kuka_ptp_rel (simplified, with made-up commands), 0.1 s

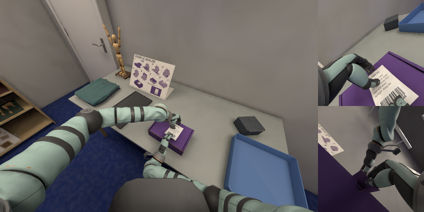R joints 15 -2 -64 66 41 129 -123, 392 -64 98, 76 -53 -37, 31 -21 93, 0, tips 13 37 104, 18 46 105, 3 45 105. L joints 67 20 -80 79 67 -45 55, 455 -106 110, -18 -18 -97, -74 67 1, 25, tips 12 -21 104, 18 -58 106, 3 -58 105. Torso joints 326. Base. Head 0 45. Camera 99 0 684, 67 0 -74, 0 -100 0

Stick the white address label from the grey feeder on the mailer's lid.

R: PTP_REL {A1 -0.03, A2 0.04, A3 -0.01, A4 0.18, A5 -0.03, A6 -0.01, A7 -0.13}
R: SET_thumb({thumb_x 0.0, thumb_y -4.0, thumb_z 1.0})
R: SET_index({index_x 1.0, index_y 3.0, index_z 1.0})
R: SET_middle({middle_x -1.0, middle_y 2.0, middle_z 1.0})
L: PTP_REL {A1 -0.52, A2 -0.43, A3 -0.17, A4 -0.89, A5 -0.36, A6 0.68, A7 -0.65}
L: GRIP(25.4)
